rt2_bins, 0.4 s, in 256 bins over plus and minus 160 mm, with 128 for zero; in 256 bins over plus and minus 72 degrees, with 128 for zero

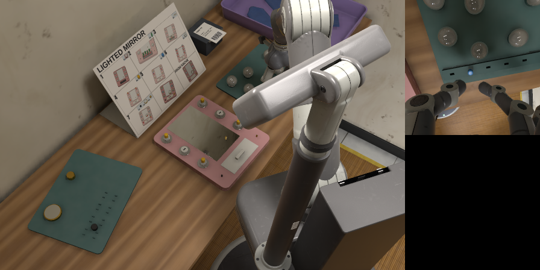R 577 -156 113, 2 -5 -100, 33 -94 6, 21, tips 0 -23 176, 30 124 157, 0 21 178, -30 122 159. Base. Camera -357 430 1270, 55 -18 -81, -31 -95 0

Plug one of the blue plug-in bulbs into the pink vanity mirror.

0 128 128 104 128 128 127 220 128 128 128 128 128 128 128 128 128 128 128 128 128 128 128
